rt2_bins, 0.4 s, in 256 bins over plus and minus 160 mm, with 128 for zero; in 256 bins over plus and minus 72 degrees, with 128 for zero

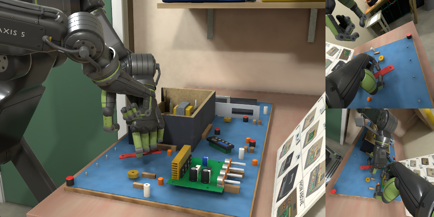R 423 -241 137, 0 0 -100, 26 97 0, 13, tips 17 27 106, 17 67 107, 7 43 74, -10 40 66, -21 39 60. L 412 -141 35, 0 1 -100, -46 89 0, 5, tips 18 -32 107, 19 -60 108, 7 -45 63, -10 -43 57, -22 -42 51. Base. Camera 736 -857 390, -33 90 -29, 94 35 -1

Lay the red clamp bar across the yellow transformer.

0 128 128 128 128 128 128 220 128 128 128 128 128 128 128 128 128 128 128 128 128 128 128 127 128 137 128 128 128 255 128 128 128 128 128 128 128 128 128 128 128 128 128 128 128 128 128 128
